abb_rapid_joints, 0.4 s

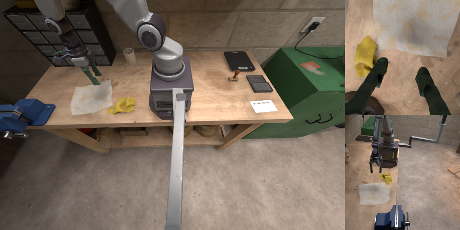R joints 9 36 122 1 22 -21, 353 -57 1021, -1 1 -100, 18 -98 -1, 50. Camera -2 393 1410, -1 -51 -86, -100 3 0
MoveAbsJ [9.5,36.5,122.3,1.3,21.6,-20.8], vmax, fine, tool0;
g_MoveTo 49.8;

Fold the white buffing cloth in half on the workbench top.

MoveAbsJ [19.7,49.1,110.1,1.3,20.9,-34.6], vmax, fine, tool0;
